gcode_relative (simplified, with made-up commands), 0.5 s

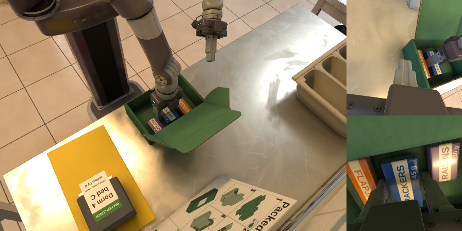R 446 4 18, 0 0 -100, -2 -100 0, 60. L 418 212 136, 67 -50 -55, -40 -86 31, 0. Base. Camera 789 -255 776, -36 31 -88, 60 80 4

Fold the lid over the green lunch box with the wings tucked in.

T1 G91 G1 X-4.3 Y-9.5 Z71.9 A0.2 B-0.6 C0.0 S60.2
